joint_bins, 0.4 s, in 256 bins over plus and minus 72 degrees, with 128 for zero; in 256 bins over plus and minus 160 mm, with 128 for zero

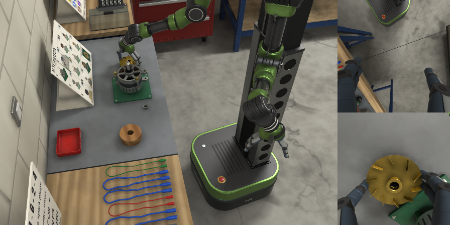R joints 25 11 59 -27 -36 -137, 498 -449 32, -1 1 -100, -64 77 2, 100, tips 0 -59 145, 12 58 147, -12 58 147. L joints 51 -14 124 -42 -106 -101, 199 480 256, 0 0 -100, -81 59 0, 126, tips 0 75 145, 12 -74 147, -12 -74 147. Torso joints 832. Base. Camera 798 1129 1439, -20 -62 -76, -94 34 -3

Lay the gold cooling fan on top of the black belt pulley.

128 130 123 125 131 132 172 128 124 127 128 133 127 128 132 127 128 128 128 128 128 128 255 128 128 128 128 128 128 128 128 128 128 128 128 128
